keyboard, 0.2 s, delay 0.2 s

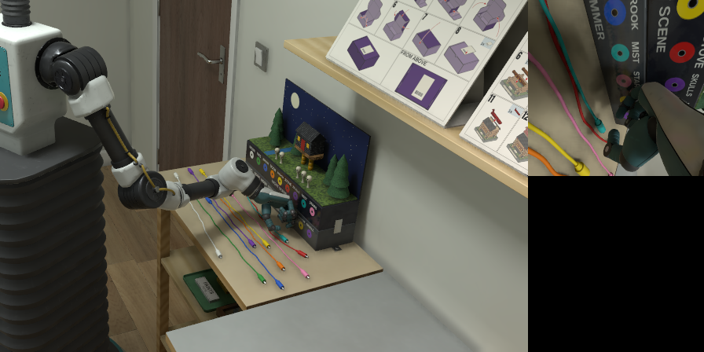R 144 1037 1609, 37 71 -59, 85 0 52, 8, tips 18 31 106, 18 64 108, 6 43 74, -10 40 66, -22 39 60. Base. Camera 1067, 4 47 88, 100 -8 0

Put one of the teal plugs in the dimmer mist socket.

> d1 f10 q1
